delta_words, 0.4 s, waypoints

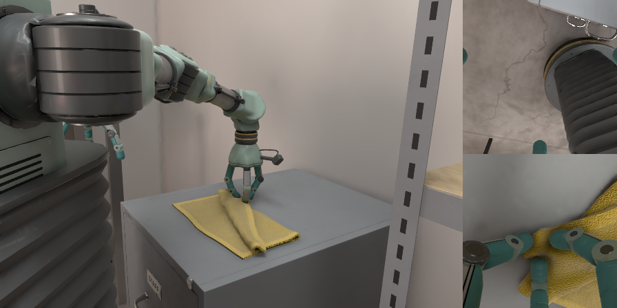R 40 377 974, 0 100 0, -83 0 -56, 22, tips 0 -17 147, 18 10 147, -18 10 146. L -337 234 883, 0 100 0, 98 0 -21, 142, tips 0 82 147, 71 -41 147, -71 -41 147. Camera 394, 0 26 97, 100 -1 0

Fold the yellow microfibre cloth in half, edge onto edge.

R left 1 down 4 near 4 tipaway 0 close 12t500508500i493497500m504498501 L right 0
